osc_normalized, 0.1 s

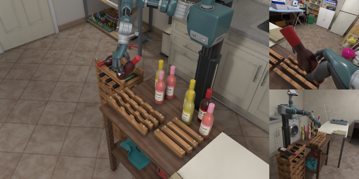R 580 -106 302, -6 39 -92, 99 16 0, 52, tips 19 12 127, 25 79 127, 2 79 125, -17 71 120, -30 90 109. Base. Camera 1256 784 1146, -48 -57 -67, -76 65 -1

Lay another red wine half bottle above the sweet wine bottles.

[0.012, -0.121, -0.002, -0.059, -0.002, -0.102, 0.23, 0.000, 0.000, 0.000, 0.000, 0.000, 0.000, 0.000, 0.000, 0.000, 0.000, 0.000, 0.000, 0.000, 0.000, 0.000, 0.000, 0.000, 0.000]
